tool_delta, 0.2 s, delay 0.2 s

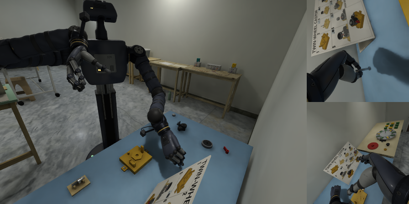R -185 134 447, 76 60 -26, -40 11 -91, 96, tips 15 -12 123, 21 106 124, 4 106 125, -13 107 122, -28 104 102. L 141 473 408, 71 69 -9, 12 0 99, 0, tips 15 -36 124, 16 -55 126, 6 -44 70, -10 -41 62, -21 -40 56. Base. Camera 549, 2 44 90, 100 -5 0

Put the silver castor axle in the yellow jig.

R500500500 L551519425514500513500t500496499i500503499m500500501r500500500l500501500 B500500500
